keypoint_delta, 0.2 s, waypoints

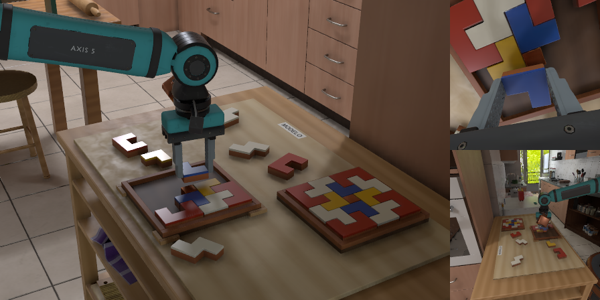R -62 632 1118, 0 100 0, -94 0 -35, 50. Camera 704, 0 47 88, 100 0 0

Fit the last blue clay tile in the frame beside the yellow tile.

R490507510490501506508501494
